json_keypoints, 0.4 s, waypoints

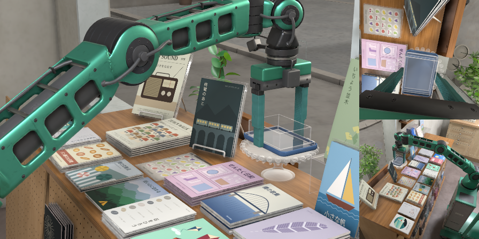R 1036 99 94, 0 -1 -100, 100 1 0, 100. Camera 255 -901 546, 45 84 -31, 88 -48 -2
{"arm": {"points": [1036.0, 99.8, 213.7, 975.9, 98.5, 93.8, 1095.6, 99.3, 93.5]}}

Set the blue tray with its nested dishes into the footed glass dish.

{"arm": {"points": [1035.4, 99.8, 209.4, 964.4, 98.8, 89.5, 1106.1, 99.7, 89.3]}}
